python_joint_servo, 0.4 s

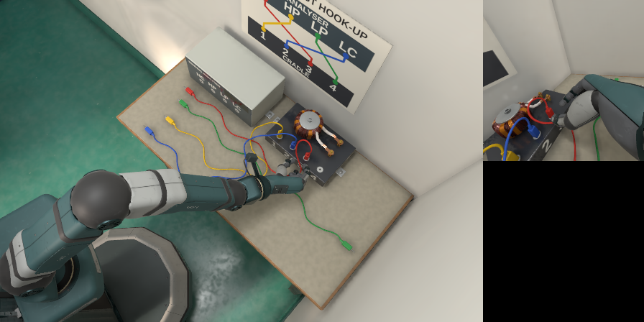R joints 11 42 106 -32 69, 742 -97 87, 73 43 -54, 51 -86 0, 11, tips 15 28 125, 15 66 126, 7 44 74. Torso joints 555. Camera 427 -319 1087, 18 30 -94, 84 -54 -2
arm.servo_j([0.194, 0.728, 1.845, -0.561, 1.204])
arm.gripper.move(0.011)
arm.move_thumb(0.015, 0.028, 0.125)
arm.move_index(0.015, 0.066, 0.126)
arm.move_middle(0.007, 0.044, 0.074)
torso.move(0.555)

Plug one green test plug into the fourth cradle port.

arm.servo_j([0.199, 0.685, 1.872, -0.536, 1.168])
arm.gripper.move(0.012)
arm.move_thumb(0.016, 0.028, 0.125)
arm.move_index(0.015, 0.067, 0.126)
